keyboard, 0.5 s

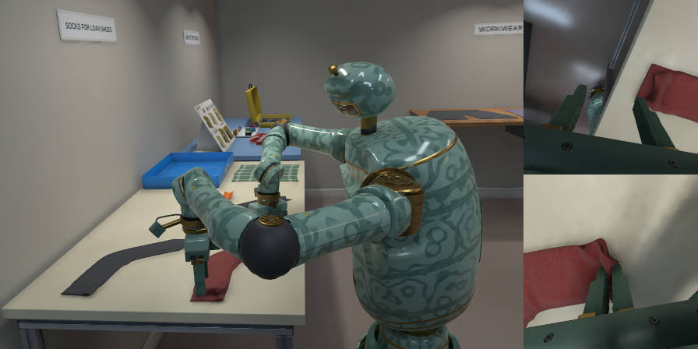R -4 551 1215, -5 100 -5, 83 7 56, 6. L -148 476 855, 0 100 0, -5 0 100, 60. Base. Camera 566, -1 27 96, 100 4 0

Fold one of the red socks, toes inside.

R> a5 s3
